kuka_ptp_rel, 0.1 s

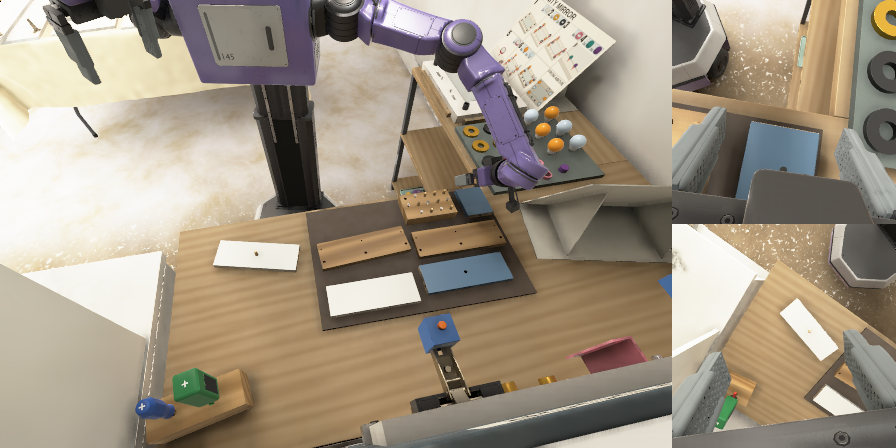R joints 157 -7 30 61 121 127 105, 493 -73 541, -1 -18 -98, -85 51 -8, 94. L joints 68 78 84 56 51 128 -55, 294 643 92, -60 -15 -79, -25 97 0, 93. Torso joints 836. Base. Camera 953 288 799, -56 -5 -83, -6 100 -2

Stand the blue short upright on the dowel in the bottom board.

L: PTP_REL {A1 -0.16, A2 -0.15, A3 -0.09, A4 -0.27, A5 0.31, A6 -0.33, A7 0.05}
